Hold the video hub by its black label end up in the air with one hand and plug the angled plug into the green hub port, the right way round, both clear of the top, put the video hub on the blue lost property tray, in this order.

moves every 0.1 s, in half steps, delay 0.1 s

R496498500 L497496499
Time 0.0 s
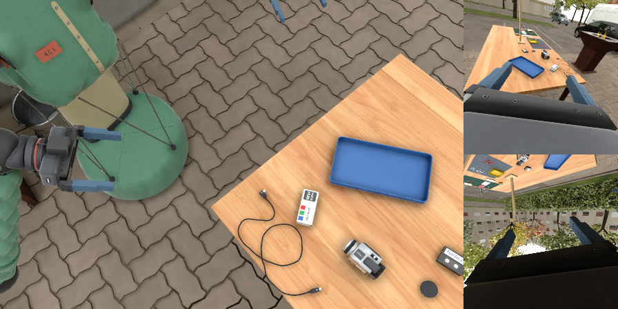C566 R422682328595530499494521598110e308766288 L523727451531514406405505470110e443806568

R505508502500498500500 L497502488502502499500
R517526504501496502497 L497512469504504500500
R534554506501494504500 L497526439509506501500
R550578508501490508490 L497538411513508501495
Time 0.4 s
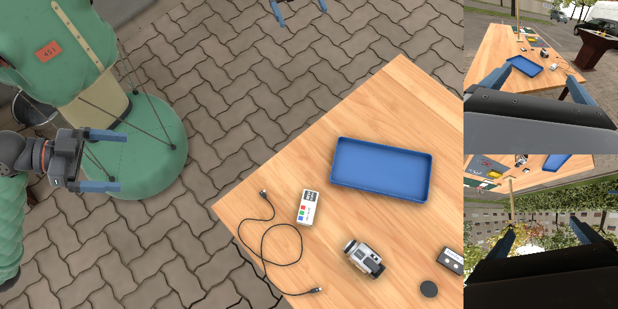C566 R425687329595532501492521597109e309768289 L523729446529517406404505472110e444805567

R560592511502488510500 L497544394515510500500
R561596513502488510491 L497544387517512500495
R561594513502486510500 L494544386520514501500e572472444
R561594513502484510491 L495542388520514501496e571476429
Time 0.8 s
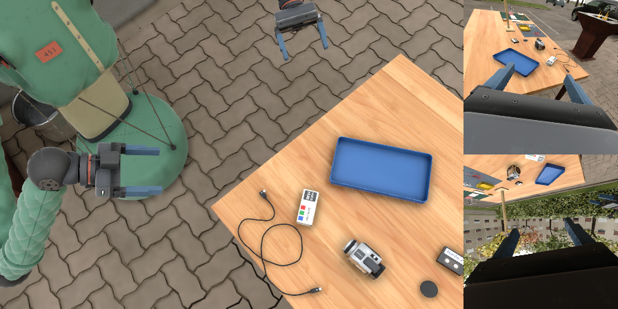C566 R439707332592539510481519596091e310778294 L524740422521528406402507481100e457799561

R563594512502484510500 L495542388520514501500e569480419
R561592513502486510489 L496542390520514501495e564484411
R561592513501486513500 L495542388522516500500e559486398
R561594513501484513490 L497542387522516500495e553488389
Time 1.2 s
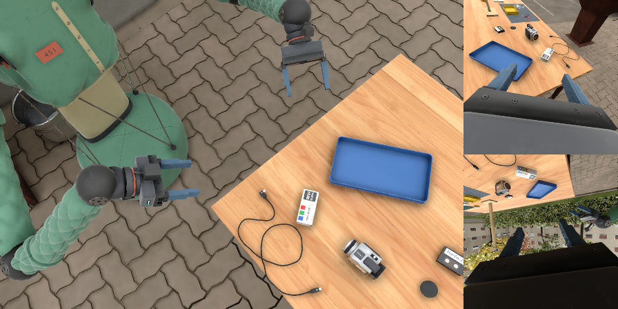C566 R454729335586546521469516594071e314785299 L524750398510543410401508493091e471795546

R560594511503484512500 L495544388522516502500e548488387
R560594511503484512490 L493544389524516501494e542488383
R559592513501482513500 L494544393523516499500e534486379
R559594513501482513491 L495546394523516499496e528484380
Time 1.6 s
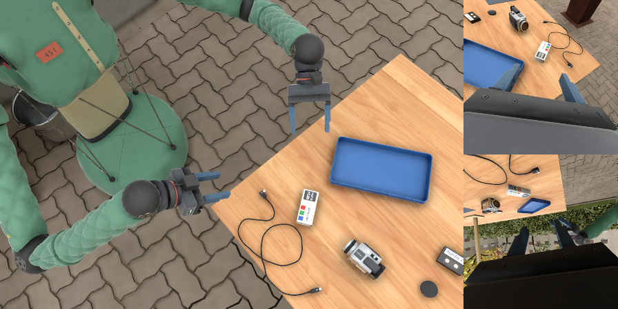C566 R470753338576555534454510588051e323791306 L524763370497559420401507508080e483791516

R557596514503482514500 L494550397524516501500e524482379
R558600516503482514500 L493554395524518501500e520478374
R551598514501482514500 L494558408524518501500e512478383
R544590515501482513500 L494560423524516501500
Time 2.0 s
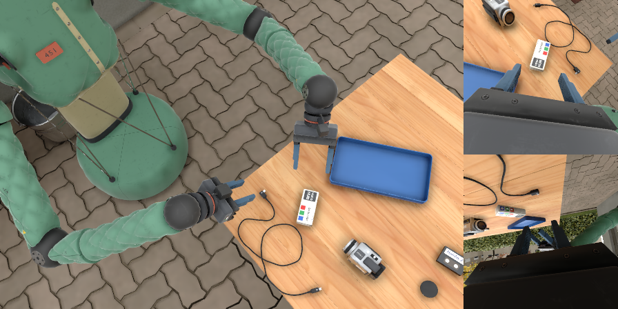C566 R483776341564562545441503581042e333793311 L523776348486573433403502523076e488786492

R531568514501488508500e538512526 L493550449517510500500
R515544511 L494534472508504499500
R505520507 L496516491
R500506500498500501500
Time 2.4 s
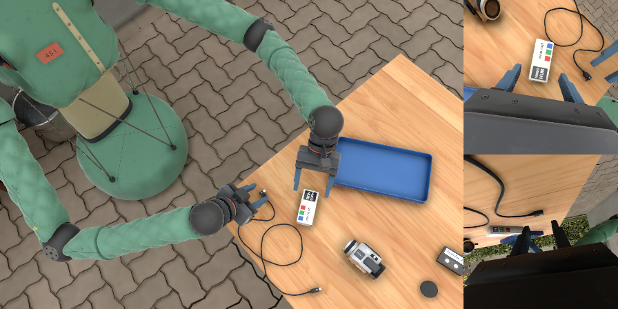C566 R488787343559564549436500577042e337795314 L523784341483578440404500527076e488785484

hold
R497496499 L497498499
hold
hold
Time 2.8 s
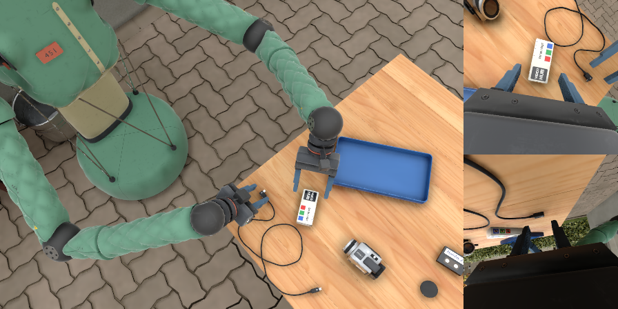C566 R488788343559564549436500577042e337795314 L523785340483578440404500527076e488785484

L498494501
R496494501 L496492501
L496492501
R496494500
hold
